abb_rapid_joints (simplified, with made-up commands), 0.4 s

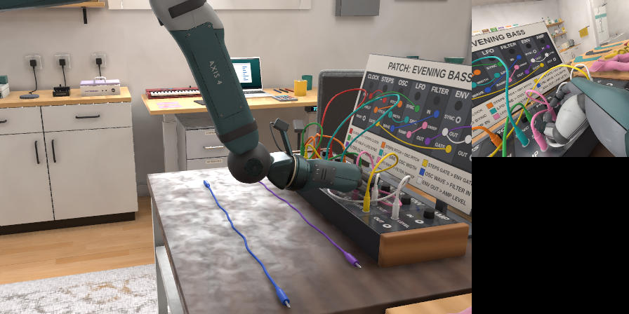R joints 28 71 88 -52 70, 712 -305 887, 89 17 -43, 22 -97 8, 7, tips 17 32 106, 18 63 108, 7 43 74. Torso joints 705. Camera -10 -821 1188, 61 75 -28, 77 -63 -1
MoveAbsJ [28.0,70.6,88.3,-51.5,70.4], v10, fine, tool0;
g_MoveTo 6.7;
Set_thumb [17.5,31.7,106.5];
Set_index [17.7,63.5,107.6];
Set_middle [6.7,43.3,74.2];
Set_torso [705.0];

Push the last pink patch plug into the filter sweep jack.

MoveAbsJ [28.1,69.3,89.4,-51.3,70.3], v20, fine, tool0;
g_MoveTo 5.3;
Set_thumb [17.5,32.5,106.4];
Set_index [17.7,61.4,107.6];
Set_middle [6.6,43.6,74.0];
